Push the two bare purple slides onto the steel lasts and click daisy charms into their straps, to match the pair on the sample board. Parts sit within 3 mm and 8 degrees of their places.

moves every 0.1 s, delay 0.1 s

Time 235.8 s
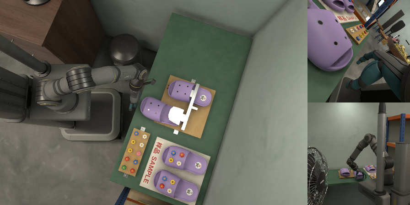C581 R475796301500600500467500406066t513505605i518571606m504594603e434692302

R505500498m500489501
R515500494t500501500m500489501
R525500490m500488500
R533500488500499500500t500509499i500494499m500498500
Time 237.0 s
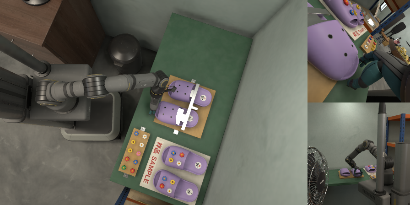C581 R502796292499600500467500406053t513507605i518574605m503572606e445707299

R516500493i500499500
R514499494
R511500496i500498500
R509499497
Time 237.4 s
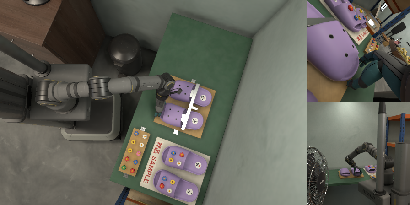C581 R508796290499600500467500405053t513507605i517573605m503572606e447712299

R504500498i502499500
Rt501501500i502500500
Rt501506500i501497500m500498500
Rt501511499i501494500m500496499
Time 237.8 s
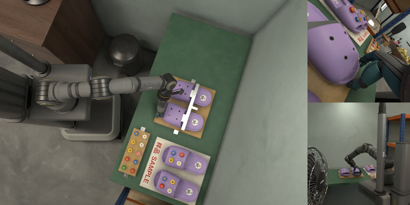C581 R510796289500600500467500406054t512506604i517573605m503572606e448714299

R500499499t501510500i501495500
R494496502t501501500i500499500m500501500
R488490504500500499500t501495500i500502500m500504501
R484476505t501493500i500503500m500505501
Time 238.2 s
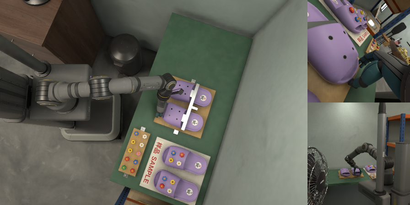C581 R509796290500600500467500405047t512511604i517571605m503570605e448713299

R484463505t500490500i500507500m500507500
R487455504t500488500i501510500m500510500
R489455503
R492462502
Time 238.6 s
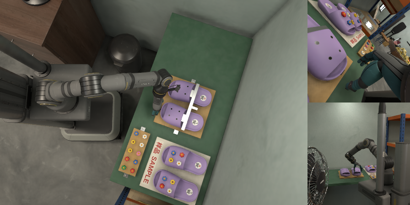C581 R504784291501600500467500405067t512499605i517580605m503579606e443703299

R494471501e490485496
R497483501
hold
hold
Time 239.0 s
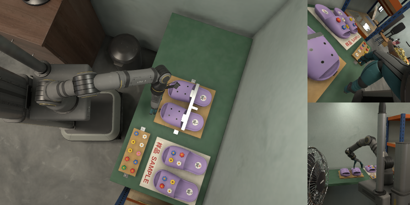C581 R502775292501600500467500405074t512495604i518583605m503582606e438696298

hold
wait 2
R495499491500498500500t501503500i500497500m501498500
R489499480500497500500t501509500i500492500m501492500
R482499466500496500500t500513500i500488500m500489500
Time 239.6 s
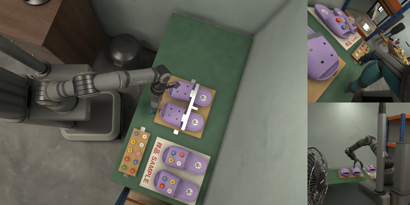C581 R502774292500600500468500405073t512496604i517582605m503582606e438696298

R477499456500495500500t500512500i500489500m500489500
R472499449500494500500t500512500i500488500m500488500
R470500445500493500500t500504500i500498500m500498499
R469501444500493500500t501514498i500491499m500495499
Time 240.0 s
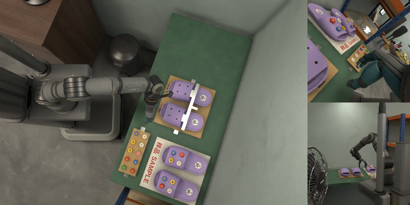C581 R495774278501600500473500404047t513509604i517569605m504569606e431689293

R469502443500493501500t500502500i500497500m500496500
R469504443500493501500t500502500i500498500m500498500
R469506443500493501500t501512498i500491499m500494499
R469510444500493500500t500499500i501500500m500499500
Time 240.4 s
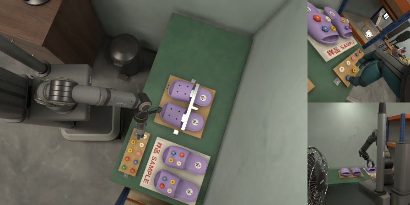C581 R484775259500600500482500402035t513516604i517563605m504564605e422682289

R470514446500493500500i500501500e485496484
R470520448500492500500
R471526451500492500500
R473531456499493500500
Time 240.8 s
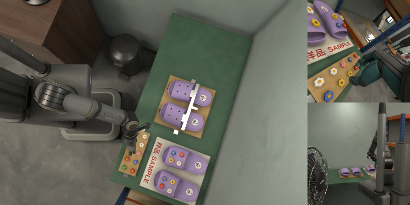C581 R474780240500600501490501400033t513517604i518563605m504563605e417680283

R477533462499494500500
R482529471500495500500
R487522479500496500500
R492513488
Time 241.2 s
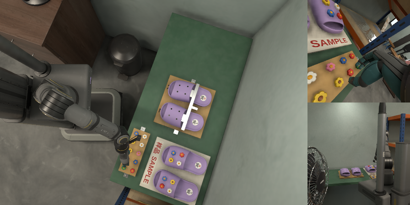C581 R465790227500600500498500400035t513516604i517563605m504563605e419683278

hold
hold
hold
hold
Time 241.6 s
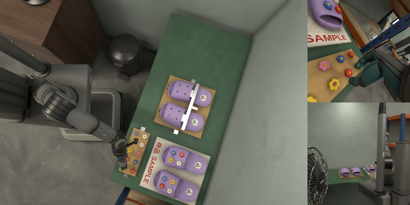C581 R463794224500600500500500400035t513516604i517563605m504563605e420685276

R502506500
R504512499
R505517499
R505517499
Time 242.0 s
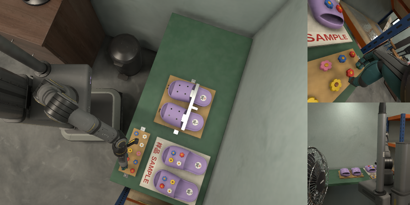C581 R464796223500600500500500400035t513516604i517563605m504563605e421686276

R503512500
hold
hold
hold
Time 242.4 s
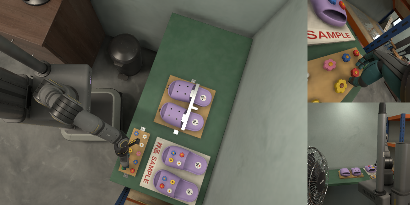C581 R465800223500600500500500400035t513516604i517563605m504563605e425689275

Rt500502500i500497500m500497500
Rt500504500i500495500m500495500
hold
Rt500504500i500495500m500495500
R500501500500500500500t500503500i500495500m500495500
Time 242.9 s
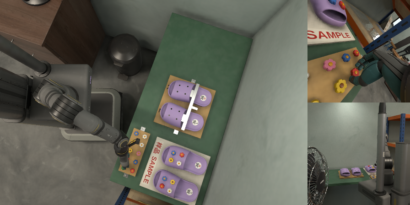C581 R465800223500600500500500400028t513519604i517560605m504559605e425689275

Rt500503500i500495500m500495500
Rt500503500i500495500m500495500
Rt500503500i500494500m500495500
Rt499499500i500494500m500495500
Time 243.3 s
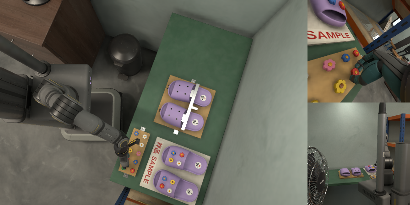C581 R465800223500600499500499400021t513521604i517557606m504554605e425689275

Ri500493499m500500499
Ri500493499m500501499
Ri500493500
Rt500504499i500498499m500499500
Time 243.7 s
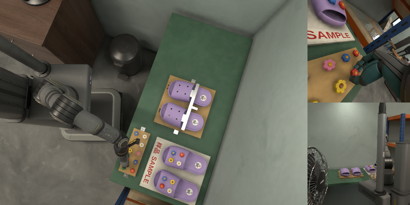C581 R465800223500600499500499400020t512519604i518551606m504553605e425689275

Rt501508499i500496499m500497500
Rt502513498i500494497m500495499
R501501501i500493497
R501499501i499491497m500495499
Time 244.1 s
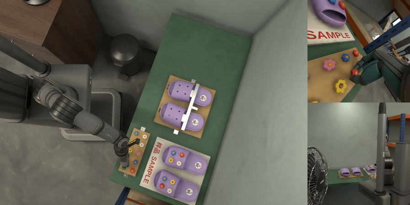C581 R465800223500600500500500400017t513522604i518551606m503552605e425689275

R501490501t501511497
R501479501
R505469507499497500500
R511463514498494500500
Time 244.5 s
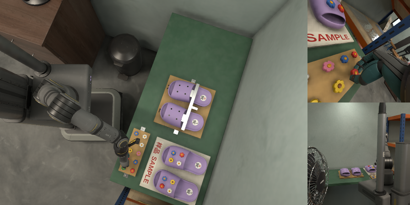C581 R465795224500600500500500400017t513521604i517551606m503551606e423687276

R521460526497489500500
R528460536496486501500
R535466545495483501500
R538474550494482500500
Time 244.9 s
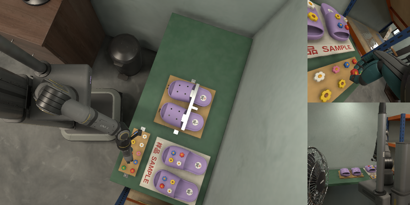C581 R472782232500600496513496401017t513521604i517551606m503551606e417681282

R541484553495482500500e502497513
R542490555495482500500
R543494556495483500500
R543496556495483500500
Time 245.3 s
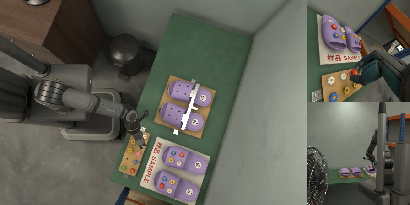C581 R486776250501599489534489407017t513521604i517551606m503551606e416679287

R543497556495483500500
R543497556495482500500
R543498556495482500500
R543499556495482499500
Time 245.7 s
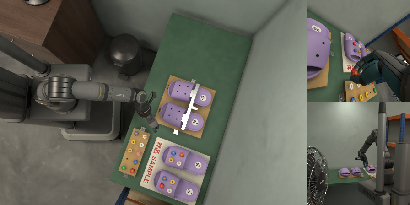C581 R501775269504599484552484416017t513521604i517551606m503551606e422682292

R542499555495483499500
R542500555495483499500
R542501556495483500500t500512497
R543502556495483500500e524526514
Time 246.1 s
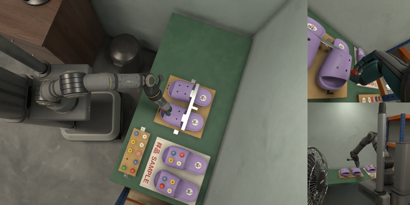C581 R516775288508597479568479430017t513521604i517551606m503551606e430687297

R543502555495482500500
R542502554495482499500
R541502552496483499500m501495497
R538502549496484499500
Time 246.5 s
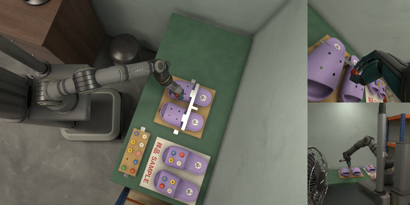C581 R531776307512596475581476447017t513521604i517551606m503551606e438697302

R531502540497487499500
R523501529497490499500
R513500516
R506500507
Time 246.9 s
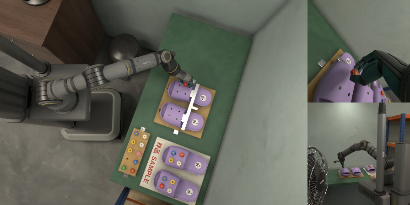C581 R541776321516595473588474460017t513521604i517551605m504551605e444707309

hold
hold
hold
hold
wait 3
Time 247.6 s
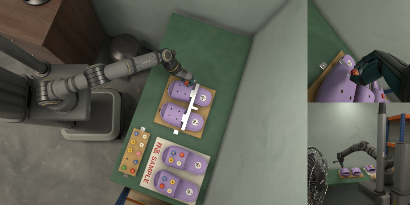C581 R542777322517595473588473461017t513521604i517551605m504551605e445709310

R503507496
R505514494501501500500
R506517494
R505514495
R503510496
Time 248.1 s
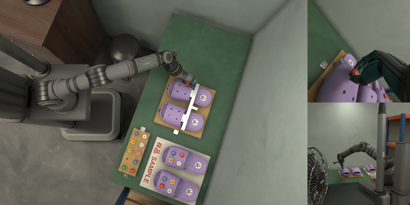C581 R543780321517595473588473460017t513521604i517551605m504551605e446711310

R502508496
hold
hold
hold
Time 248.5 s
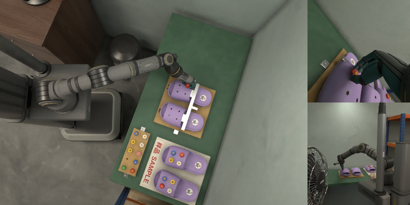C581 R544783320517595473588473460017t513521604i517551605m504551605e447714310

hold
R501504498t501518495i500489496m500493498
R502508497t502524492i500485494m500491497
R502511496t502525491m500491496
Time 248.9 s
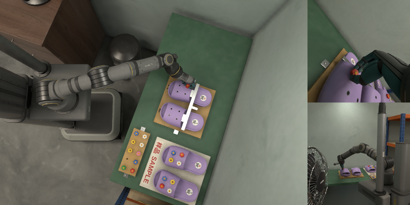C581 R544784319517595473588473460017t513521604i517550605m504551605e447714310

R502513496t502526491i499485494
R502514495t502525491
R502515495
hold
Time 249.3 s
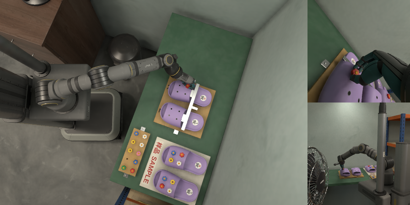C581 R544785319517595473587473460015t512522604i519549605m503550604e447715310

hold
hold
R502510496t502519494i498489495m500494498
R502506496t501507499i499496499m500498500
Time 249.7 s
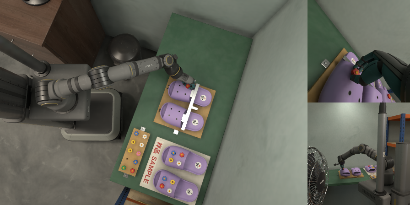C581 R544785319517595474587473460015t512522604i520549605m503550604e447715310

R501502497t500499500i500501500m500501500
R500499499t500499500i500502500
R500496499t500499500i500502500m500502500
R499493501t500498500i500502500m500503500
